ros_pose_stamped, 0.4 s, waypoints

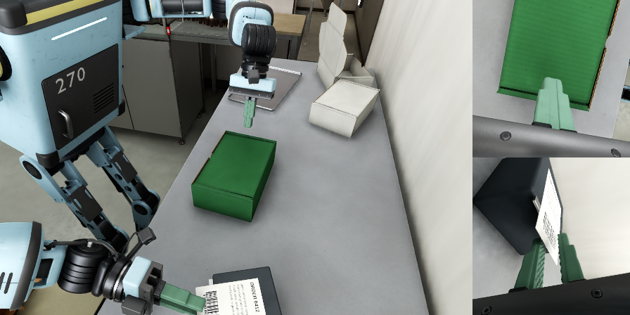R 614 -361 79, 97 13 -20, 20 3 98, 18. L 533 91 151, 3 -31 -95, -100 -7 -1, 0. Base. Camera 756 -536 600, -29 70 -65, 92 39 1
right_pose: {position: {x: 0.6142, y: -0.3613, z: 0.0790}, orientation: {x: 0.507, y: 0.584, z: 0.477, w: 0.417}}
right_gripper: {position: 0.0175}
left_pose: {position: {x: 0.5327, y: 0.0911, z: 0.1511}, orientation: {x: 0.723, y: -0.673, z: 0.118, w: 0.105}}
left_gripper: {position: 0.0000}
base: {forward: 0.0000, left: 0.0000, turn_left: 0.000}

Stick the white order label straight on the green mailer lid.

right_pose: {position: {x: 0.6141, y: -0.3606, z: 0.0787}, orientation: {x: 0.506, y: 0.585, z: 0.476, w: 0.418}}
right_gripper: {position: 0.0004}
left_pose: {position: {x: 0.5329, y: 0.0911, z: 0.1509}, orientation: {x: 0.723, y: -0.673, z: 0.118, w: 0.105}}
base: {forward: 0.0000, left: 0.0001, turn_left: 0.000}
